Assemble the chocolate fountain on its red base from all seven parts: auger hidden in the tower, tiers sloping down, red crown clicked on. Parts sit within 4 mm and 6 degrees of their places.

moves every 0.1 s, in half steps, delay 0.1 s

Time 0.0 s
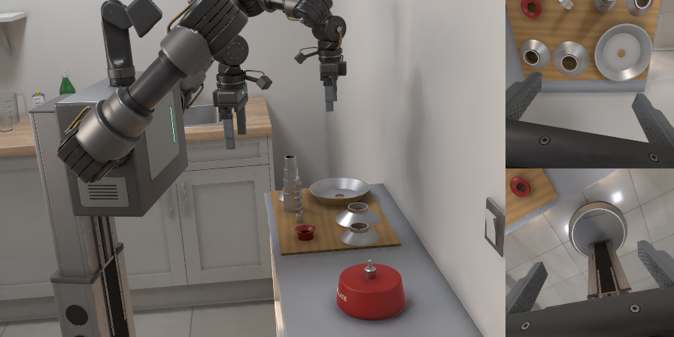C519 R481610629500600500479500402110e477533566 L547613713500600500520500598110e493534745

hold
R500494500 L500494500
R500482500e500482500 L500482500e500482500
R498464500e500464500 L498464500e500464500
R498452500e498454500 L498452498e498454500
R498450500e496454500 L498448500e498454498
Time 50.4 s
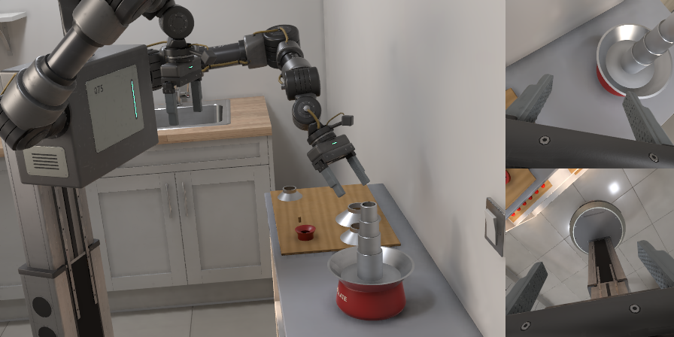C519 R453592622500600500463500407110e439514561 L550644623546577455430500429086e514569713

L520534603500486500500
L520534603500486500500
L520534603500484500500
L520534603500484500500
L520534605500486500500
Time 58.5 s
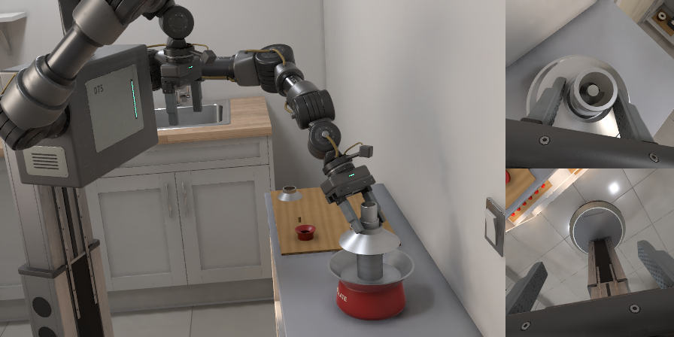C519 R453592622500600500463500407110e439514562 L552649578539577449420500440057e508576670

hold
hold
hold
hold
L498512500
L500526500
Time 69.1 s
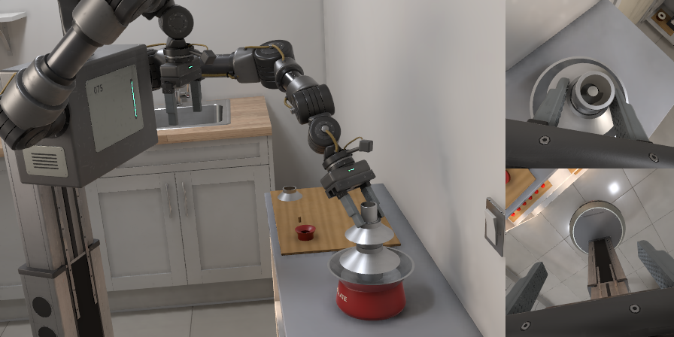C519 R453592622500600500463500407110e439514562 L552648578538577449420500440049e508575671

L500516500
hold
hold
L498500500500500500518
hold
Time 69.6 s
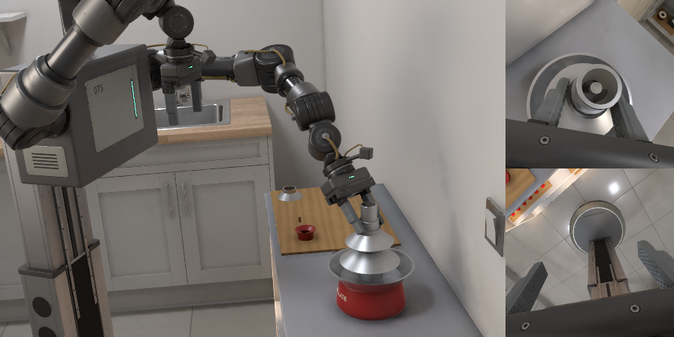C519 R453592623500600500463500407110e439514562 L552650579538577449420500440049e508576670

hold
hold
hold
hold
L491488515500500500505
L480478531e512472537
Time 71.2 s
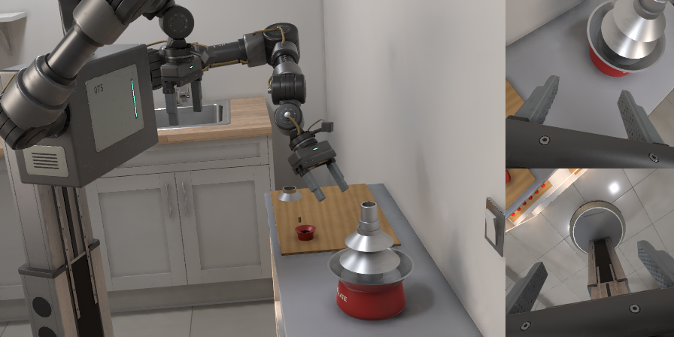C519 R453592623500600500463500407110e439514561 L537647627543576452425500434072e514568715

L482522609500492502500e478518601
L482522609500494502500e472520604
L482520607500494500500e462518604
L480520607500492500500
L480520609500492500500
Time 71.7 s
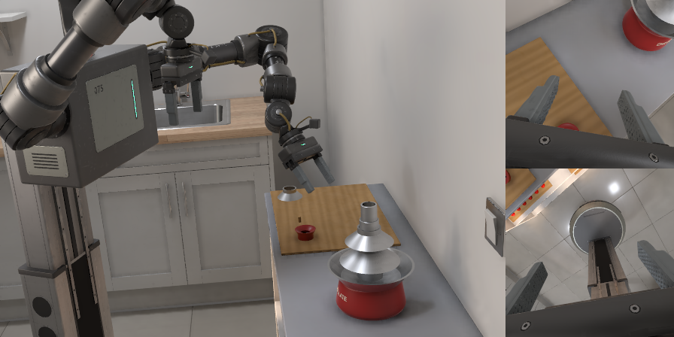C519 R453592623500600500463500407110e439514561 L532653656546576455430500429072e507572743

L482520609500492500500
L482520609500492500500
L482520607500492500500
L482522607500492500500
L482520607500494500500
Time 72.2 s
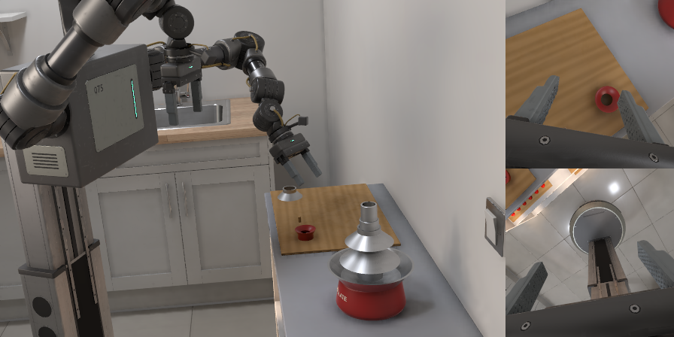C519 R453592623500600500463500407110e439514561 L527659689549577459436500423072e483580776

L480520607500494500500
L480520609500492500500
L482520609500492500500
L482520607500492500500
L482522605500492500500e408502535
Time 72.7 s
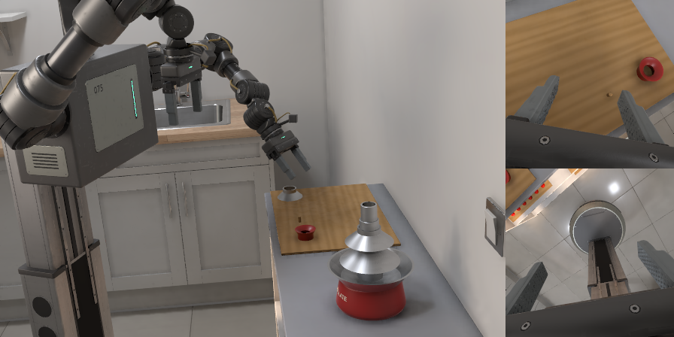C519 R453592623500600500463500407110e439514561 L522664715552577462441500420072e462581790

L482522601500494500500e417504527
L484526599500494500500e425502522
L484530595500492500500
L487536579
L490536561500496500500
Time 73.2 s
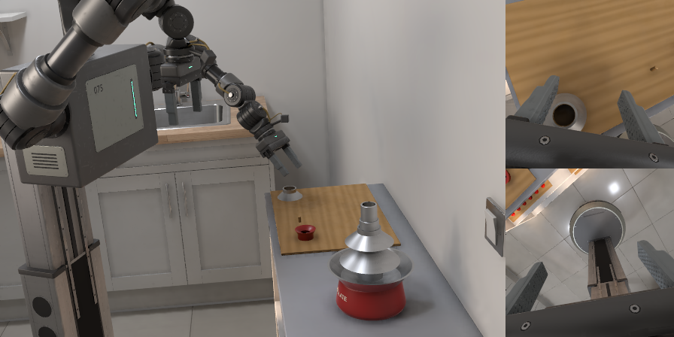C519 R453592623500600500463500407110e439514562 L518671742554576465446500416072e441581797

L494532536
L497526516502498500500e518494497
L500514504
L500504500
hold
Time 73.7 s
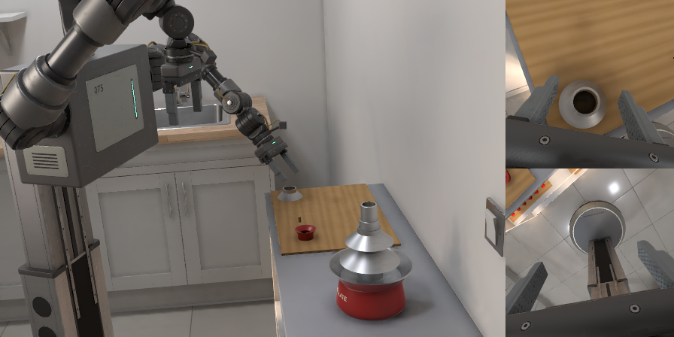C519 R453592623500600500463500407110e439514562 L517677749555577466447500415072e441580797

hold
L498516500
L498532498e536500492
L498542498e549500487
L498544498e549506485
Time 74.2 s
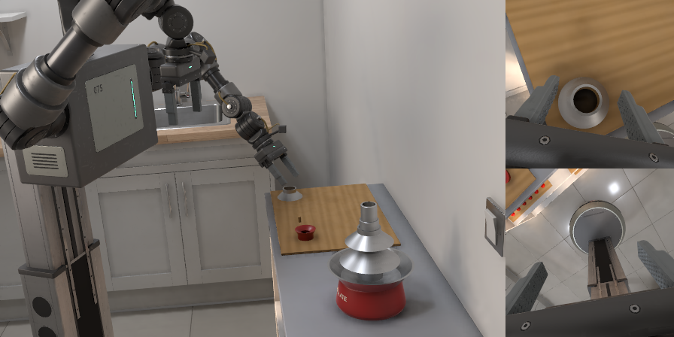C519 R453592623500600500463500407110e439514562 L516682749555577466447500415072e444580796

L498536500e539508488
L498524500
L498512500
hold
hold
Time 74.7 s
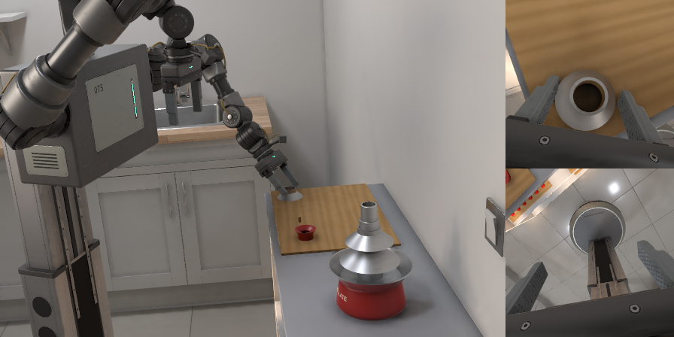C519 R453592623500600500463500407110e439514562 L516689749555577466447500415072e453582794

hold
L500500498498498500460
hold
L500500500500500500500
hold
L500498500
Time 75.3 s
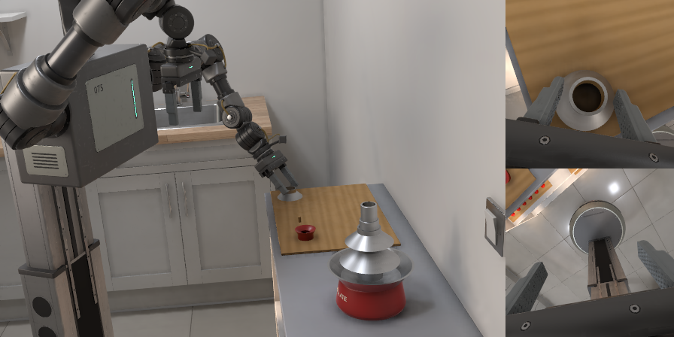C519 R453592623500600500463500407110e439514562 L516689748555576466448500415054e453582793

hold
L500496498
L500482498
L502464494
L504450474500502500500
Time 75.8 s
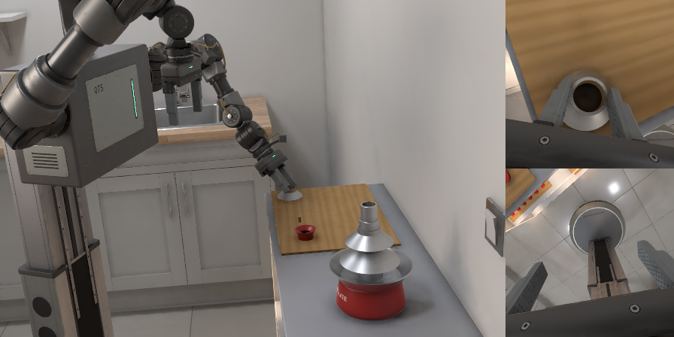C519 R453592623500600500463500407110e439514562 L516687748555576466448500415043e452581794

L511442447500504500500
L514442425500506502500
L519442411500506500500
L522446405500506500500
L522448401500508500500
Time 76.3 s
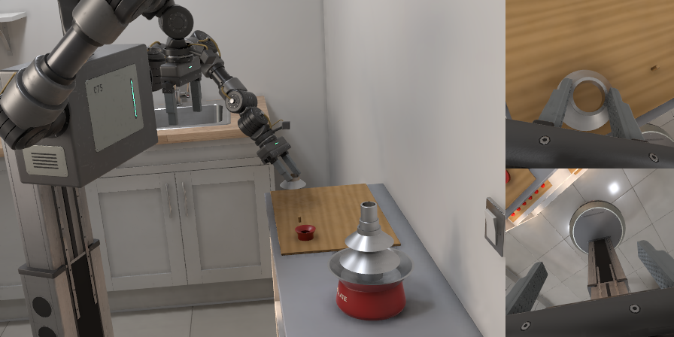C519 R453592623500600500463500407110e439514562 L520672731553577464444500417043e452579794

L520450401500508500500
L520450399500506500500
L520452401500506500500
L522452399500508500500
L522454399500508500500
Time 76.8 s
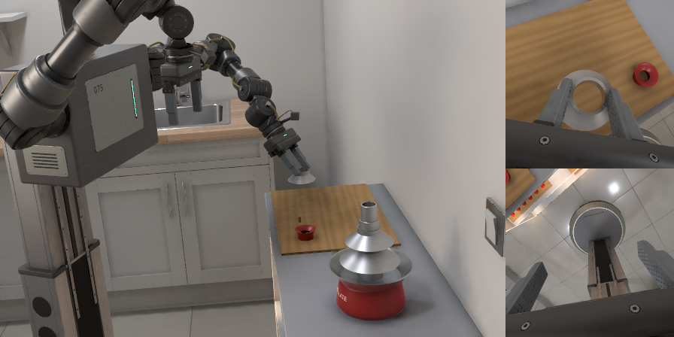C519 R453592623500600500463500407110e439514562 L525658704551577461439500421043e470581785

L522454399500506500500
L520456399500506500500
L520458399500506500500
L522458397500506500500
L522460397500508500500
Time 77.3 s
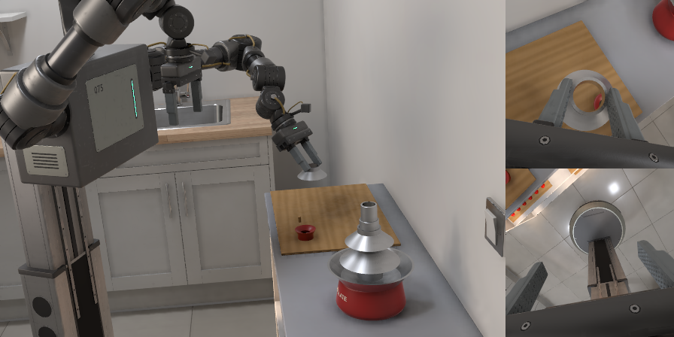C519 R453592623500600500463500407110e439514562 L531648680549576458435500424043e489580770

L520462397500508500500
L522464395500506500500e560470400
L522466397500506500500e552470401
L520466395500508500500e544472399
L520468395500508500500e534474404
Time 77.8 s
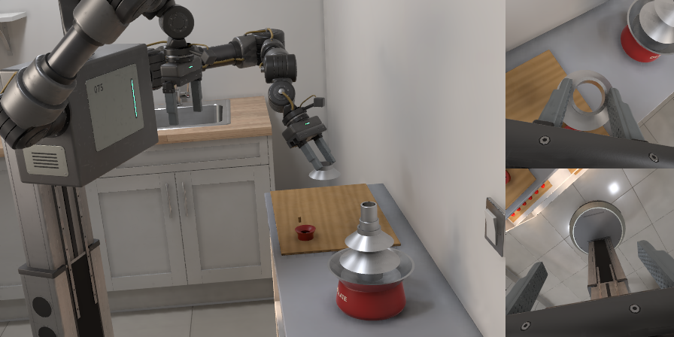C519 R453592623500600500463500407110e439515562 L537637649545577455429500429043e508572739

L522468395500506500500
L522470395500506500500
L522472393500508498500
L522474395498508498500
L522474397498506500500
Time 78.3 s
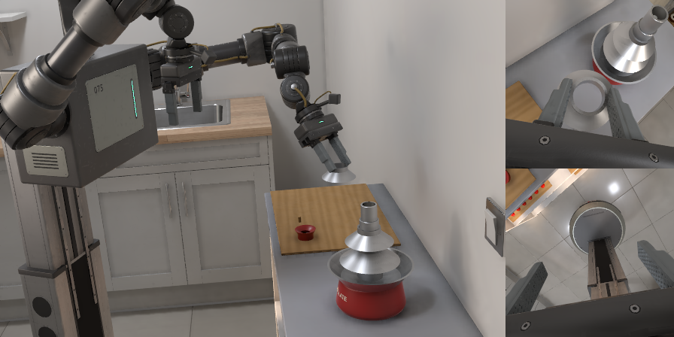C519 R453592622500600500463500407110e439514562 L543629620542577452425500434043e514567712

L522476397500506500500
L520480399500508498500
L520486399500506498500
L520492403500504498500
L517500417498504498500
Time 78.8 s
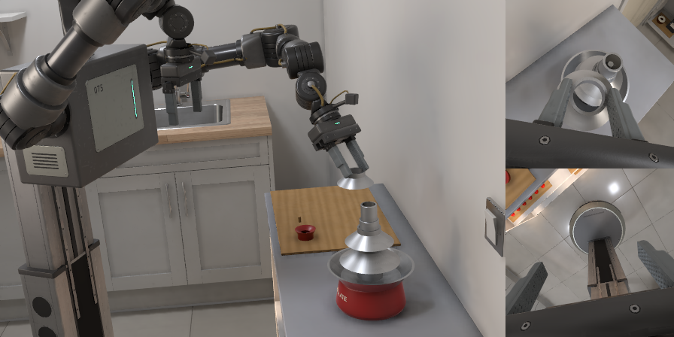C519 R453592623500600500463500407110e439514562 L548624595539577450421500439043e513565691

L514506433498504500500
L511510455
L508512473
L503508490500500498500
hold
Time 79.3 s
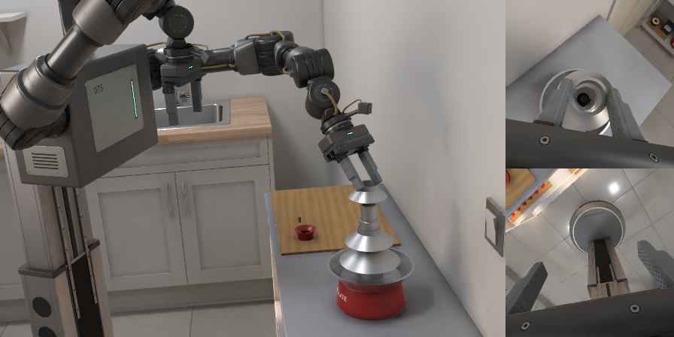C519 R453592622500600500463500407110e439514562 L552626578538577448420500440043e509567673

hold
hold
L500514500
L500528500
L500532500
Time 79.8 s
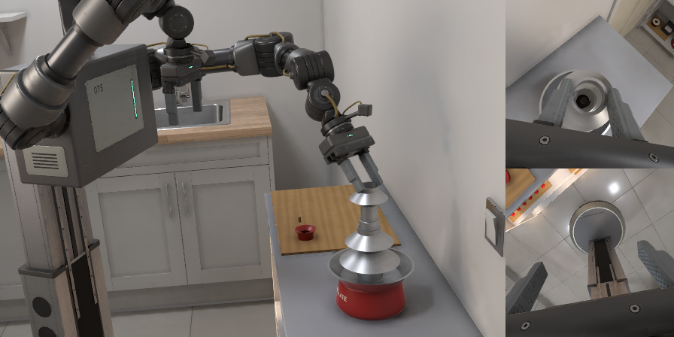C519 R453592623500600500463500407110e439514562 L552627578539576448420500441043e509568673

L500526500500500502500
L500520500
L498514500
L498508500
hold
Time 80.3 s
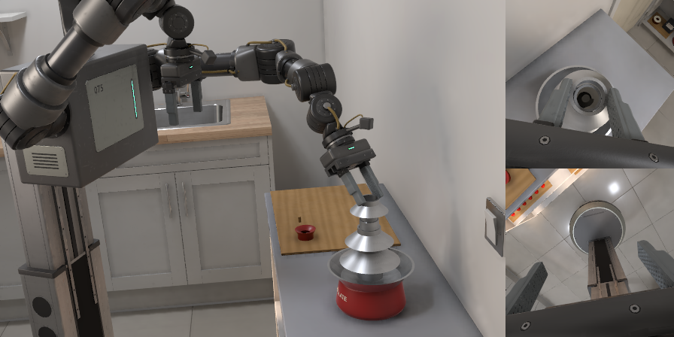C519 R453592623500600500463500407110e439514562 L552634578538577448420500441043e509572673

hold
hold
L500510500
L500520500
L500528500
L500528500
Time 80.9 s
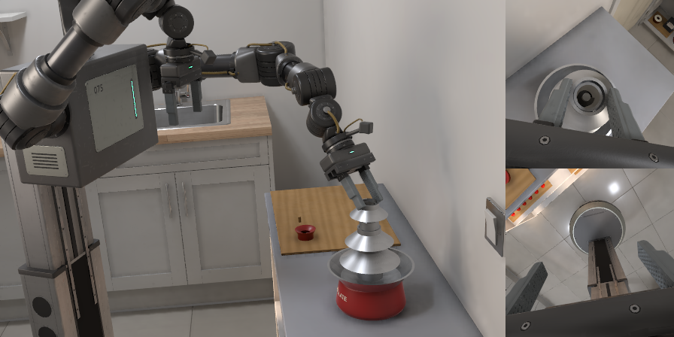C519 R453592623500600500463500407110e439514562 L552637578538577448420500441043e509575673

L500524502
L500516502
hold
L498502500
hold
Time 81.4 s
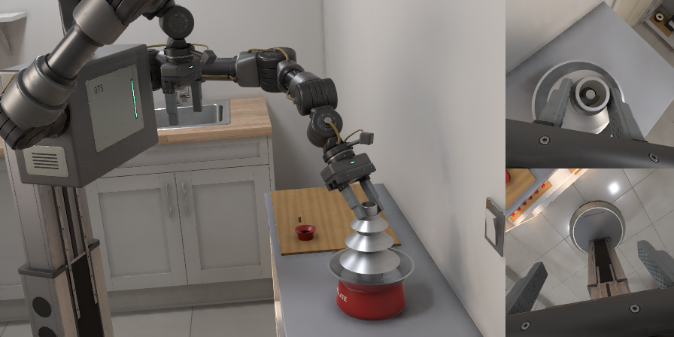C519 R453592623500600500463500407110e439514562 L552642578538577448420500441043e509577673

hold
L500500498500500500517
hold
hold
hold
hold
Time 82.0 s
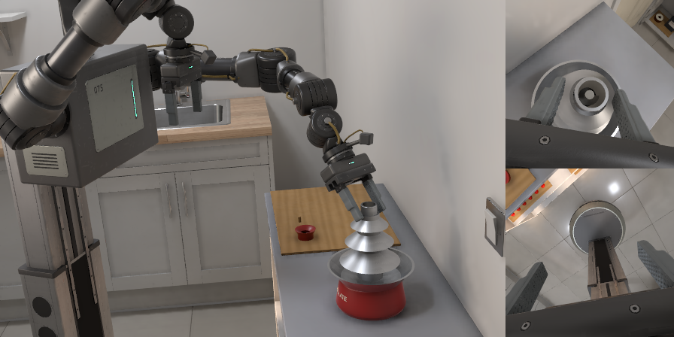C519 R453592623500600500463500407110e439514562 L552642578538577448420500441060e509577673

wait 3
L489488515500500500526e507486518
L478480531e512478539
L467476556500498500500
L459482579
L457496595502496502500
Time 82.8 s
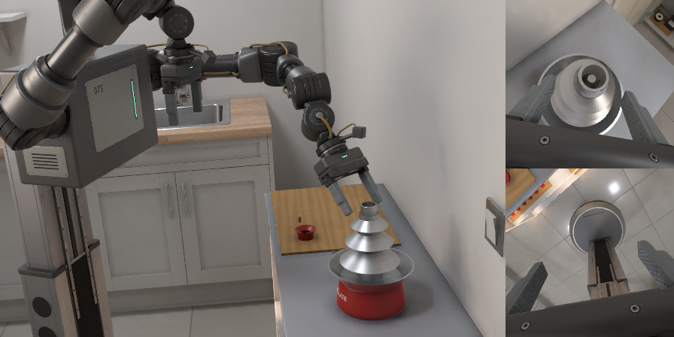C519 R453592622500600501463500407110e439514562 L548639584538577449420500440086e511574680

L462514600502494502500
L466528600502492502500
L468540600504492504500
L472546600504492504500
L474550600504492504500
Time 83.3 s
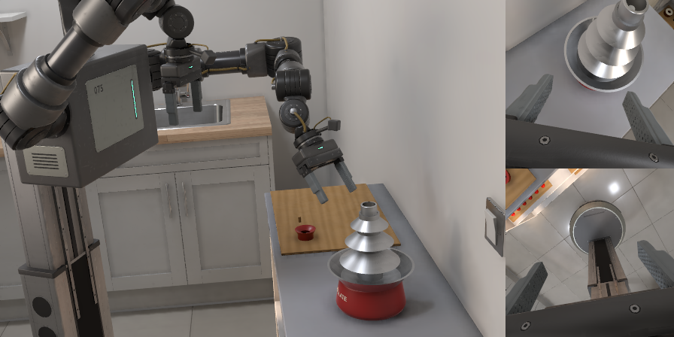C519 R453592623500600500463500407110e439514561 L538643611540578452424500435086e515575704

L474552600504492504500e493524579
L474554600504492502500e488520577
L476550596502490502500
L474552596502490504500
L476552596504492504500
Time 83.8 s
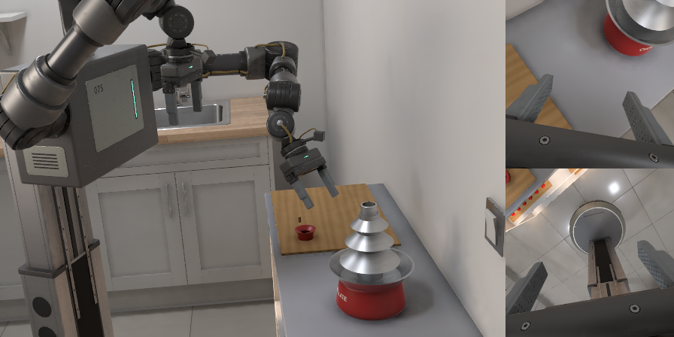C519 R453592623500600500463500407110e439514561 L530658640542580458430500429086e511584730

L475552594504492504500
L477554587502492502500
L479556579502494502500
L482554565502494502500
L489548549
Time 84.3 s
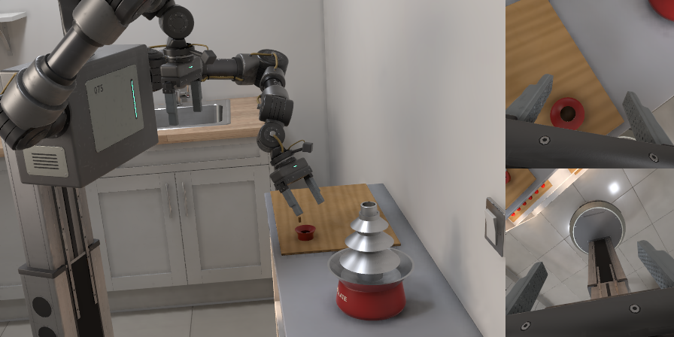C519 R453592623500600500463500407110e439514561 L525671661543582463434500425086e504591747

L494540528500498500500
L497528512500498500500
L498516502
hold
hold
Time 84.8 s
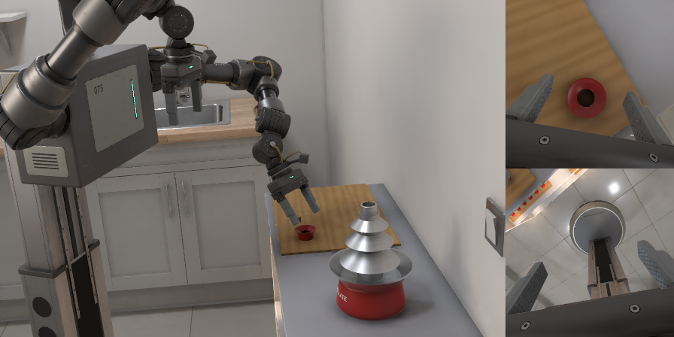C519 R453592623500600500463500407110e439514562 L523680669543583464436500423086e499597753

hold
L498514500e502502496
L498530498
L498542498
L498544500
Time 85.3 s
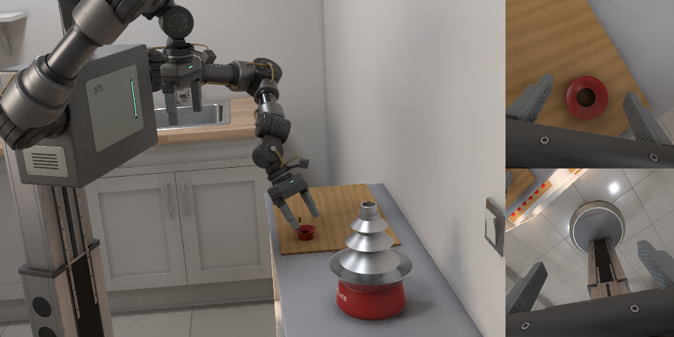C519 R453592623500600500463500407110e439514562 L523686668543583464436500423086e499600752

L500534502
L500522500
L500510498
L498504500
hold
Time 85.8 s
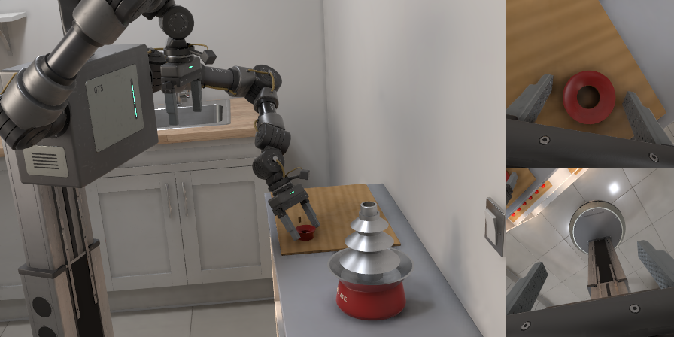C519 R453592623500600500463500407110e439514562 L523691669543583464436500423086e498603752

hold
L500500500500500502460
hold
L500498498500500500500
hold
L500500500
